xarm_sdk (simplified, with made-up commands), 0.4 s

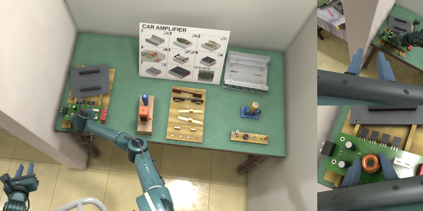R 682 -108 44, 57 -5 -82, -8 -100 1, 39. L 463 162 292, 78 -22 -58, -27 -96 1, 30. Base. Camera 22 -223 1539, 32 -15 -93, -46 -89 -2
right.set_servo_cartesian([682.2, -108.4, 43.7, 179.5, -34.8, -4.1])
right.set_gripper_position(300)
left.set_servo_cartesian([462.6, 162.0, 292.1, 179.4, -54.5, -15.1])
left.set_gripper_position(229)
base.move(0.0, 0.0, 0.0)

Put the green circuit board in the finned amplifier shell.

right.set_servo_cartesian([690.9, -142.0, 93.5, 179.6, -34.7, -2.7])
right.set_gripper_position(225)
left.set_servo_cartesian([462.4, 161.9, 292.2, 179.5, -54.5, -15.2])
base.move(-0.1, -0.2, 0.0)
